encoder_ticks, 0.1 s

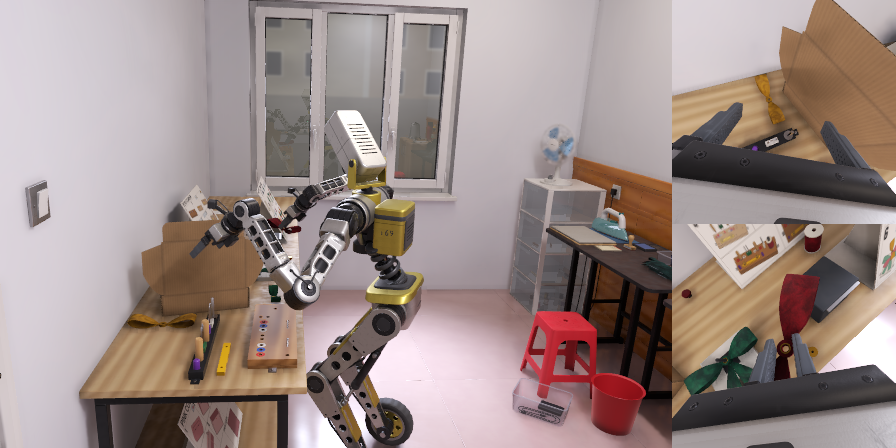R joints 99 63 -105 125 -131 69 78, 490 -249 176, 65 -6 -75, -10 -100 0, 24. L joints 2 58 41 120 -109 95 2, 407 448 281, 72 -7 -70, -11 -99 -2, 110. Torso joints 320. Base. Camera -518 1790 800, 34 -90 -26, -93 -36 3
3178,2762,852,3473,559,2837,2937,24,2071,2705,2515,3417,805,3125,2076,110,320,0,0,2048

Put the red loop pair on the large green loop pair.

3179,2760,852,3473,559,2839,2937,0,2070,2703,2518,3418,806,3126,2074,110,320,0,0,2010
